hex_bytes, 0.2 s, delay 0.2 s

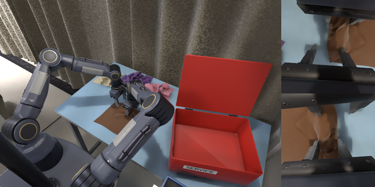R -64 847 680, -16 98 11, 53 -1 85, 47. L -119 835 742, 10 99 -6, -54 0 -84, 60. Base. Camera 868, 0 72 70, 100 0 0

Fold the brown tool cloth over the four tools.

80080080080080080098580080080080080080073E800800800
